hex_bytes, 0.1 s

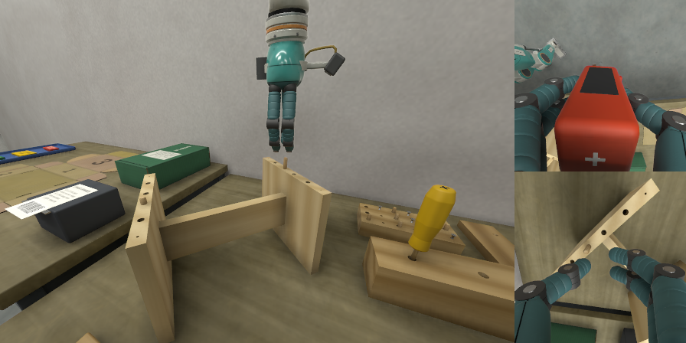R 49 73 332, 4 100 7, -27 8 -96, 20, tips 0 -19 145, 12 17 146, -12 18 147. L -527 -67 -33, -1 100 -2, -84 1 54, 35, tips 0 25 144, 12 -27 146, -12 -27 146. Base. Head 0 22. Camera 1067, 0 38 93, 100 0 0

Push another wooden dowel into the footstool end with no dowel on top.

7FE8008057DE7EE829D78800800800800800800800800800800800800800800800D79800800800800800800800800800800800800800800
